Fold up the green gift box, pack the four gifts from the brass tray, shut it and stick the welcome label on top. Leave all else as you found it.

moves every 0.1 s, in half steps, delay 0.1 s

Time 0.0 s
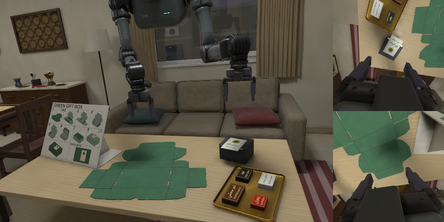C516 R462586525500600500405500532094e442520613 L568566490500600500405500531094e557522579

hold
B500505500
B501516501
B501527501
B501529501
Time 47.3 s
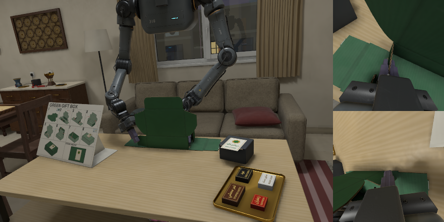C516 R449626549540582460420553528000e428533642 L515630535496575434400500505007e579530580

R561502537483512514500
R568500518484512519500
R569500501487510522500
R564502482493506522500
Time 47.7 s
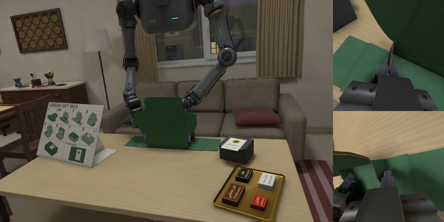C516 R463627556527581448416546529000e438533658 L515630535497575434400500505007e579530580

R560502465497504521500
R545502451498502520500
R533502446501500517500
R516500460503500510500
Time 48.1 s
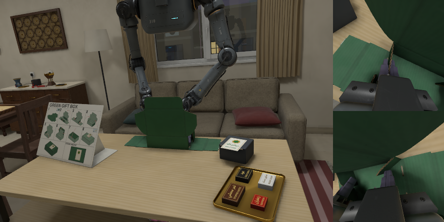C516 R475628546512583446411532531000e451534651 L515630535496575434400500505007e579530580

R506500482
hold
hold
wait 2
R497460524504498502500
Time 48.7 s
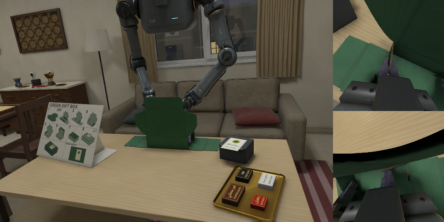C516 R476628544511584447410531531000e452535649 L515630535497575434400500505007e579530580

R493422548511498501500
R488424566518496500500
R483444572521494500500
R474472590521492497500
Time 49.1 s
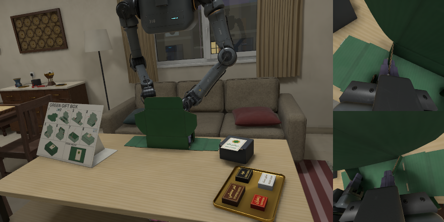C516 R474615553511588454409528532000e449533660 L515630535497575434400500505007e579530580

R468494604522494495500
R464504609522494495500
R465508604520494493500
R470526586518494493500
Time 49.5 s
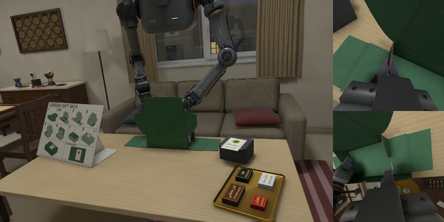C516 R467612577516594471409526532000e449527678 L515630535497575434400500505007e579530580

R480546559516496494500
R486558517513498497500
R487558482509498498500
R487536454
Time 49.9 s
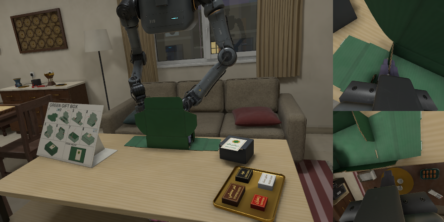C516 R463620587520596481409526532000e450527677 L515630535497575434400500505007e579530580

R487510438502500499500
R501500433504500499500
R522498437504498499500
R541498447504498499500
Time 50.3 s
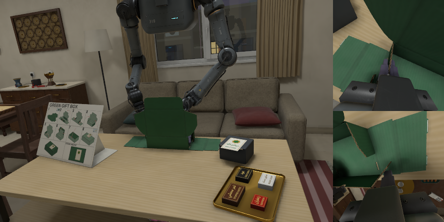C516 R461625575522596485409526532000e450532663 L515630535497575434400500505007e579530580

R554500459506498498500
R563500478509498498500
R564500495507498496500
R560500518
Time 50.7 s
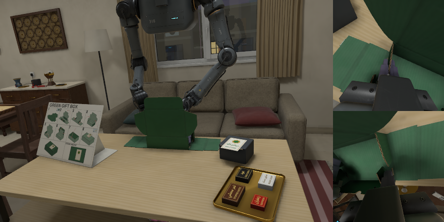C516 R473625565524597490409526532000e453534652 L515630535497575434400500505007e579530580

R547492531500500500500
R511456517490502503500
R474420494481506506500
R439430499478508505500
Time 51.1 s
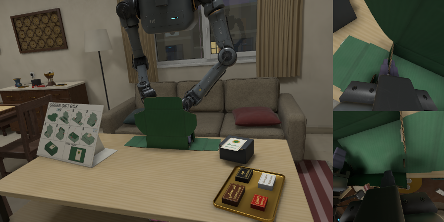C516 R482621569523596488409526531000e454533658 L515630535497575434400500505007e579530580

R417458513480506501500
R396484523482504500500e489484554
R390498525483504499500e487486543
R387502528485504497500e483488533
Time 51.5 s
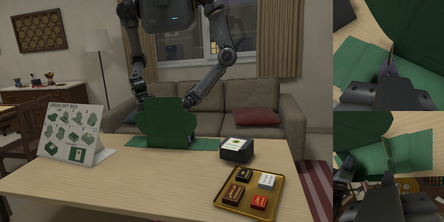C516 R464610570521594472410529532000e450530671 L515630535497575434400500505007e579530580

R388504529485506495500e475490524
R390508528485506495500e466492519
R399518526486504496500e461496510
R423548521488502492500
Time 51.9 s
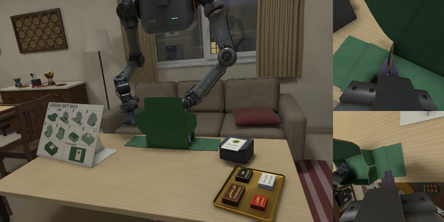C516 R440611577522589460412536531000e445528677 L515630535496575434400500505007e579530580

R449570514491502487500
R475548508
R493516504499500498500
hold
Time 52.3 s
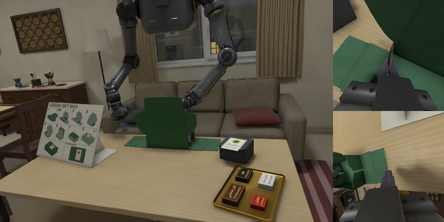C516 R427622580527584454415544530000e437529673 L515630535496575434400500505007e580530580

hold
R500518497500500497500 L502506499498500507500
R500536497 L502506499500500513500
R500540494499498496500 L504506499502500514500
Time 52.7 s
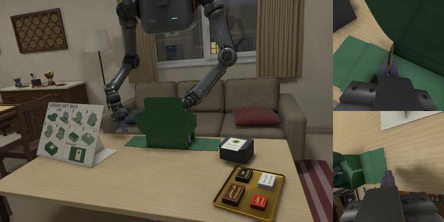C516 R428624580528584454415545529000e437529672 L515630535496575434400499505007e580530580

R503538497499498496500 L504504499502498514500
R515522493 L502506499501500510500
R531508490 L502506499
R535502489
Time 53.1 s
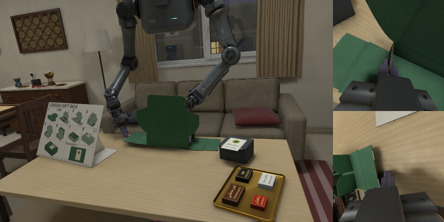C516 R429631578531583454416547528000e435531667 L515629535490577436401491505007e584529580

R535498489
R528482492
R528464492501500502500 L500506500497500503500
R536446490503500510500 L497506503496498498500
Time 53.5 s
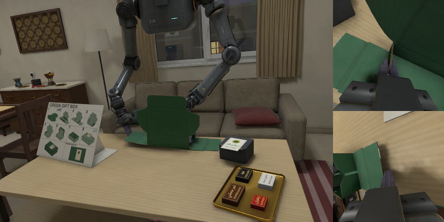C516 R435630576530583454416546529000e439531667 L515629535490577436401491505007e585529580

R545434488506500519500 L498508504495498494500
R552436484506500529500 L500508503495500494500
R554440480506502535500 L498506504495500494500
R551448480504502533525 L497506503495500494500
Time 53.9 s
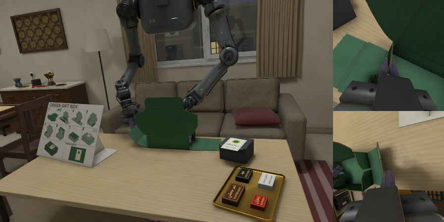C516 R443616573518589457410533530000e447528675 L515630535494576435400497505007e581530580

R541466481504502533500
R535482483504502536500
R534488484503502531540
R535490483497500521540
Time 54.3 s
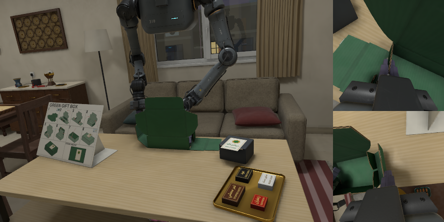C516 R453608569494592460406508532000e447528675 L516630535497575434400500505007e580530580

R540492473489500509540
R538494473485500505537
R536500472485500505500
R537512469488500505500
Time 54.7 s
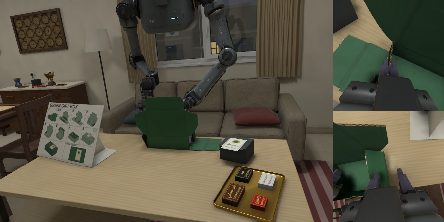C516 R462606564485588454405500532064e449531668 L516630535497575434400500504007e580530580

R534524466490500503500
R528536471491500502500
R522540479493500504500
R514534488494500502500
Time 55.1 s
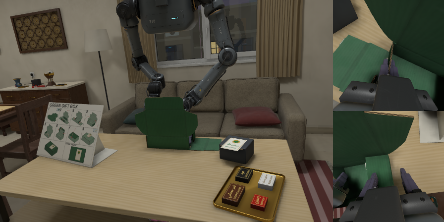C516 R469611558483584449405500532065e453532663 L516630535497575434400500504007e580530580

R506526492496500501497
R500526494
R499524496500500500495
R496524495
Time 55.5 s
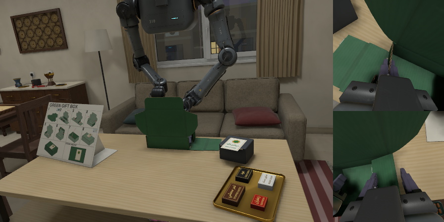C516 R471617555482582446405500532066e456533659 L516630535497575434400500504007e580530580

R492522497500500500496
R492522497
R487522500501502502483
R484524503
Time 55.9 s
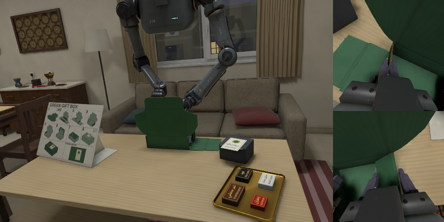C516 R471622554482582445405501532057e456533656 L515630535497575434400500504007e580530580

R484526503500500500490
R479524503500500500490
R477518504502500506490
R480512504506500519496
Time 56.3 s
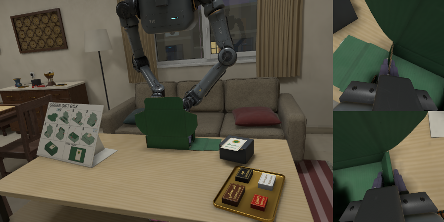C516 R467627554482582446405501532031e455534654 L515630535497575434400500504007e579530580

R477512507511500528490
R477512507508502522490
R477512507505502512490
R478512508505502509490
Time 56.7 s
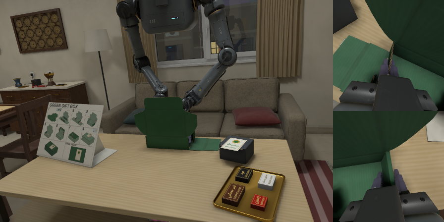C516 R467627554475581448405490531033e457534651 L515630535497575434400500505007e579530580

R480512507505504509490
R484512506505504509490
R484512506505502509490
R484512506505502509490
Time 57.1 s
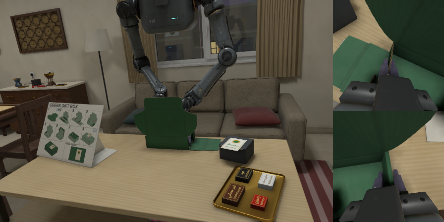C516 R466627554475581448405490531029e456534651 L515630535497575434400500505007e579530580

hold
R487512506505502509490
R487512506505502509490
R487512506505502509490
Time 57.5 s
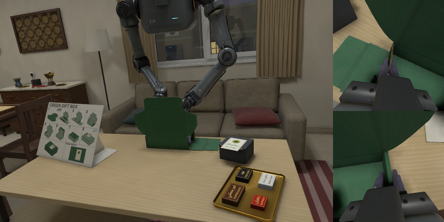C516 R466627554474581448405490531025e456534651 L515630535497575434400500505007e579530580

hold
hold
R491512505504504507490
R493510504502502506490
